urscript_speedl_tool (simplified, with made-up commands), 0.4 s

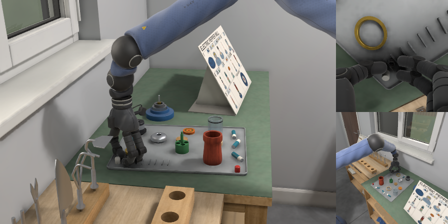R -149 635 1194, -1 100 -1, 63 0 -77, 18, tips 0 -21 158, 15 19 160, -15 19 160. Base. Camera 647, -1 37 93, 100 3 0

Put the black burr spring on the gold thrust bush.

speedl(in_tool([0.000, -0.001, 0.000, 0.00, 0.00, 0.00]), a=5)
rq_move(251)
set_thumb([0.000, 0.014, 0.001])
set_index([0.000, -0.016, 0.000])
set_middle([0.000, -0.018, 0.000])
set_base([0.000, 0.000, 0.000])
